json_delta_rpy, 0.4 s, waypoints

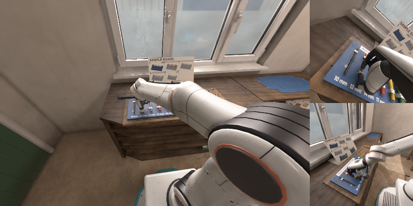R 555 175 50, 0 0 -100, 100 -2 0, 7, tips 24 47 155, 25 87 157, 9 64 89, -14 61 79, -32 59 72. Base. Head -7 42. Camera 24 147 578, 74 -9 -67, -12 -99 0

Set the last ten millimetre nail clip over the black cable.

{"arm": {"position": {"x": -8.6, "y": -56.7, "z": 24.3}, "rotation": {"roll": 0.0, "pitch": 0.1, "yaw": 0.0}, "thumb": {"thumb_x": 0.1, "thumb_y": -0.5, "thumb_z": 0.0}, "index": {"index_x": -0.4, "index_y": 0.2, "index_z": 0.3}, "middle": {"middle_x": -1.0, "middle_y": -1.0, "middle_z": 12.8}, "ring": {"ring_x": -0.1, "ring_y": -2.8, "ring_z": 8.2}, "little": {"little_x": 2.0, "little_y": -4.6, "little_z": 6.8}}, "base": {"forward": -0.1, "left": 0.0, "turn_left": 0.0}, "head": {"pan": 0.0, "tilt": -0.1}}
